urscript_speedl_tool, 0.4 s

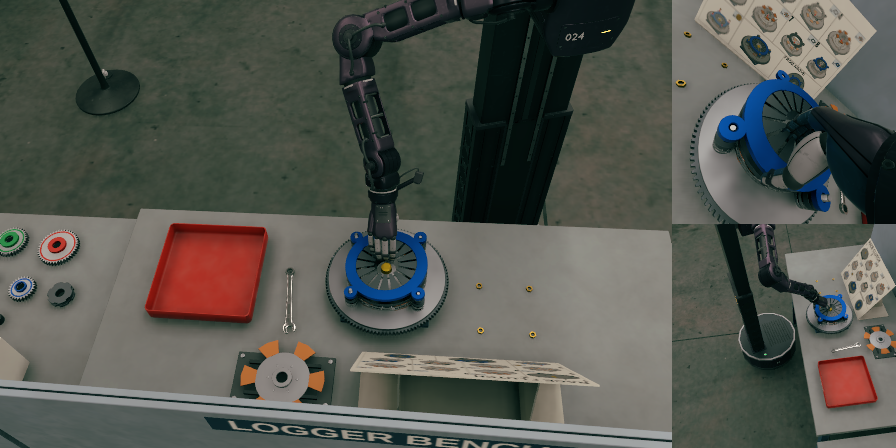R 37 1218 811, 8 100 6, -11 7 -99, 54, tips 14 7 105, 17 77 105, 4 71 105, -10 79 102, -24 72 91. Base. Camera 2170, -6 81 58, 100 7 0

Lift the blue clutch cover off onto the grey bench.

speedl(in_tool([0.003, -0.002, -0.031, 0.00, 0.00, 0.00]), a=5)
rq_move(130)
set_thumb([0.000, 0.000, 0.000])
set_index([0.000, 0.000, 0.000])
set_middle([0.000, 0.000, 0.000])
set_ring([0.000, -0.003, -0.001])
set_little([0.000, 0.005, 0.000])
set_base([0.000, 0.000, 0.000])
